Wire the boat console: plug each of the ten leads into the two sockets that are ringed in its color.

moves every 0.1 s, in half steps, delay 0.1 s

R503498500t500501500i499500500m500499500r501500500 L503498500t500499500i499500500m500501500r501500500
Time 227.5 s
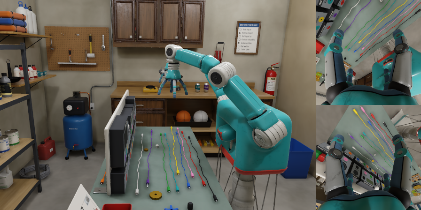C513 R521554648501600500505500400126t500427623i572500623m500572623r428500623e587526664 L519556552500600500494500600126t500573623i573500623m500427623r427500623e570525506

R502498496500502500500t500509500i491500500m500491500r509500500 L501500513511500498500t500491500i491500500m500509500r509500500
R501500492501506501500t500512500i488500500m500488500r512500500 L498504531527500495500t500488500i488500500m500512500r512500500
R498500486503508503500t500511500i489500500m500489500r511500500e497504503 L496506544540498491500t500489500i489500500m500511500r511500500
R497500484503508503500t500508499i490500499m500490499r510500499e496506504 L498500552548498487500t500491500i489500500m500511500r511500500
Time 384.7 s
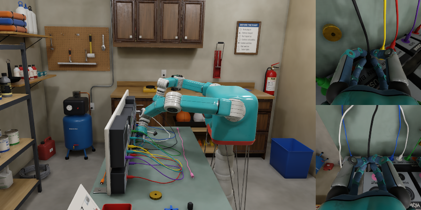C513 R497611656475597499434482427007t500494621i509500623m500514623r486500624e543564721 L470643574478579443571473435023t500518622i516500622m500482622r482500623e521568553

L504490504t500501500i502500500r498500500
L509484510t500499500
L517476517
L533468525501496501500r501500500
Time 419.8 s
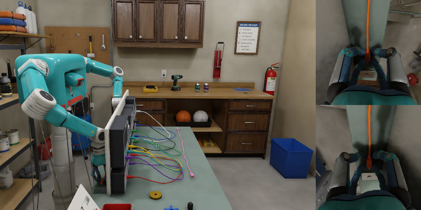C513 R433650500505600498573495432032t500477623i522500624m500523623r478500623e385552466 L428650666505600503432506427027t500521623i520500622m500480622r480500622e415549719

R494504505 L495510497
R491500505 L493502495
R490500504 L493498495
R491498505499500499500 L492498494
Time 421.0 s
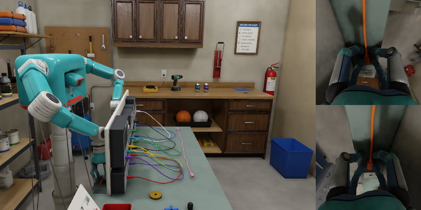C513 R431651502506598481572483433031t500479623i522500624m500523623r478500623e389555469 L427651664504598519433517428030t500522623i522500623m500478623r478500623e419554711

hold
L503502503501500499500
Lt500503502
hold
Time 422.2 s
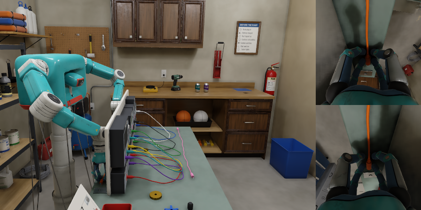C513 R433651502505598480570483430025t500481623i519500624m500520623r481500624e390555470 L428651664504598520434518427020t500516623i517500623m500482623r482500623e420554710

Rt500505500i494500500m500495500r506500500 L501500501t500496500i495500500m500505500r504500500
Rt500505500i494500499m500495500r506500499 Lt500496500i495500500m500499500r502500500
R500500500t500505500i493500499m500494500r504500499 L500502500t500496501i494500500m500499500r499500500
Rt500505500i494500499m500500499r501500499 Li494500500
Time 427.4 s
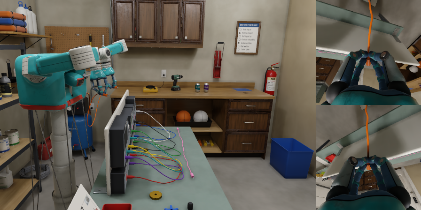C513 R420560566518598492592486537007t500494622i506500622m500514624r486500624e420509499 L424560625519598506413514548009t500508622i509500623m500486624r486500623e429496692

hold
R498498504 L498496504 B499499502
B497499508
B494498519
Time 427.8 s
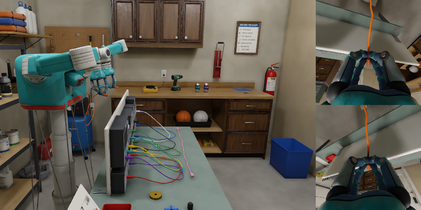C513 R420560566518598492592486537007t500494622i506500622m500514624r486500624e420509499 L424560626519598506413514548009t500508622i509500623m500486624r486500623e429496692

Le497494500 B490499530
B487500537
R496496501 B485501544
B482502554
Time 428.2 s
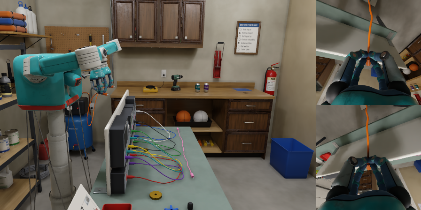C513 R418560573519598494588486546007t500494622i506500622m500514624r486500624e424509505 L416560632518598508409514539009t500508622i509500623m500486624r486500623e416495698

B480504563
R499498501 L499498501500498500500 B478505573
R497498500500498500500 B476506582
L497498500 B475507591
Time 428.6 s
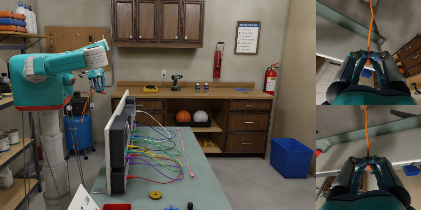C513 R412560583520598497579486559007t500493622i506500622m500514624r486500624e429509516 L401560641517598511404514524009t500508622i509500623m500486624r486500623e392495706

R499498501 B474509601
L500498503 B474510606
B475511607
B476513604
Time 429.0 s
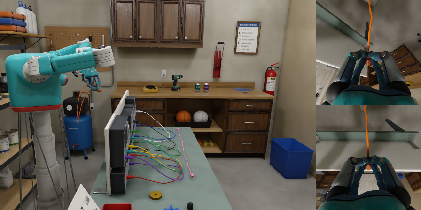C513 R403560596520598501564486575007t500493622i506500622m500514624r486500624e433509533 L379560650514598514401514502009t500508622i509500623m500486624r486500623e358495711

R501498499 B478516600
B480517596
R501498501 B483519591
B484519586
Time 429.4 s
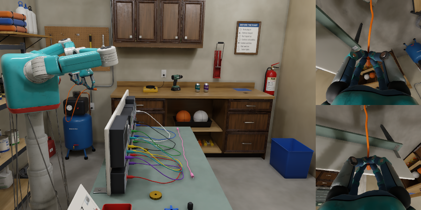C513 R393560606519598505547486587007t500493622i506500622m500514624r486500624e435509552 L358560655511598517403514482009t500508622i509500623m500486624r486500623e323495710

B487521576
L501498499 B490523567
B492524557
B495525545
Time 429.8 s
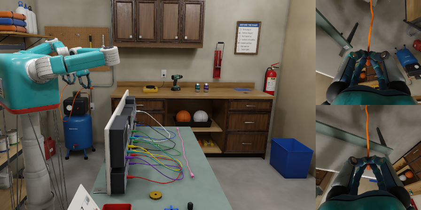C513 R386560613519598508534486593007t500493622i506500622m500514624r486500624e435509566 L344560656508598518406514468009t500508622i509500623m500486624r486500623e301495705

R501498499 L501498499 B498526530
R501498499 B503527516
B509528514
B515529509
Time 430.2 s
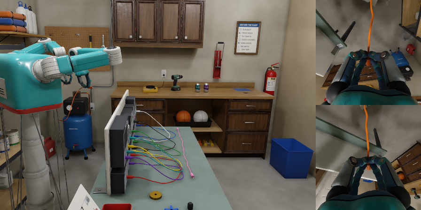C513 R383560620517598510524486596007t500493622i506500622m500514624r486500624e437509579 L337560659506598519410514458009t500508622i509500623m500486624r486500623e288495702

R503498503500502500500 B521529511
R503498500 B527530521
L501498501 B532530530
B537531538
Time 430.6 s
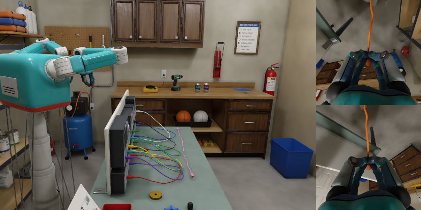C513 R386560636516598512514485598007t500493622i506500622m500514624r486500624e443509599 L336560669504598520415514449009t500508622i509500623m500486624r486500623e282495706

B541532545
B545534551
B548535555
R499498501 L499498501 B550537558
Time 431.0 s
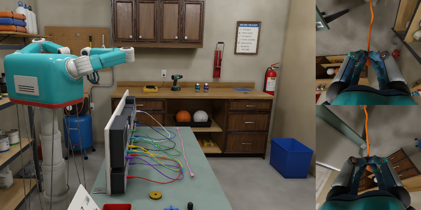C513 R386560665514598515495485599007t500493622i506500622m500514624r486500624e449509638 L331560688500598520427514433009t500508622i509500623m500486624r486500623e271495713

B550538559
B550540557
B548542553
R499498499 B546544550
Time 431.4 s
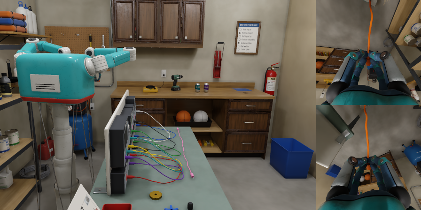C513 R379560700510598518472486595007t500493622i506500622m500514624r486500624e447509688 L320560709495598519445514418009t500508622i509500623m500486624r486500623e256495719

B542546546
B539547540
B534549531
B528551523
